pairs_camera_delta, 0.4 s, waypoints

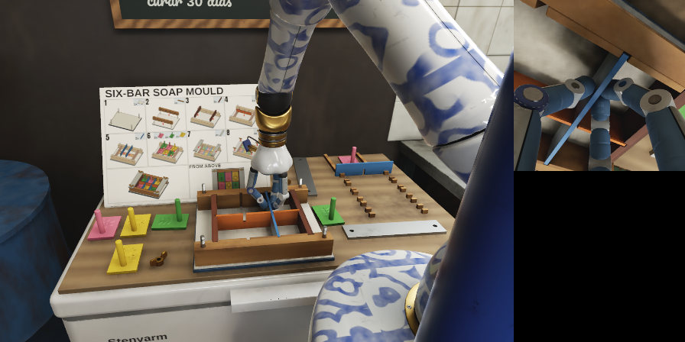R 31 74 783, -1 90 44, 99 -5 12, 4, tips 0 -13 146, 6 5 146, -7 5 145. Base. Camera 1336, 1 -89 -46

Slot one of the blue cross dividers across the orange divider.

position x=+0 y=-21 z=-10 grip=+7 thumb thumb_x=+0 thumb_y=-3 thumb_z=-1 index index_x=+3 index_y=+1 index_z=-1 middle middle_x=-3 middle_y=+1 middle_z=-1 | base forward=+0 left=+0 turn_left=+0.0
